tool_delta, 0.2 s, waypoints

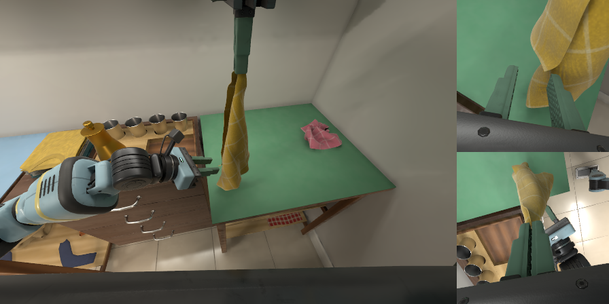R 21 96 280, 0 100 -1, 14 -1 -99, 1. L -52 376 273, 71 55 44, 53 -1 -85, 34. Base. Camera 509, 0 75 66, 100 0 0

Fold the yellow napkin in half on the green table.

R500500500500500500499 L512499518500500500500 B500500500
